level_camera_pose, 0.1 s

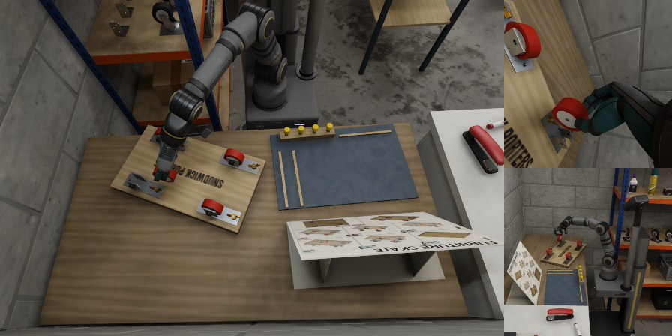R -288 715 352, -48 87 11, -22 1 -98, 19, tips 13 23 104, 20 54 105, 6 54 105. Base. Camera 890, -5 90 44, 100 5 0
R428679338452587511478501402019t500500500i500500500m500500500 B500500500

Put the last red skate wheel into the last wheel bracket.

R405679341461591513469500405004t501517495i499490497m499491496
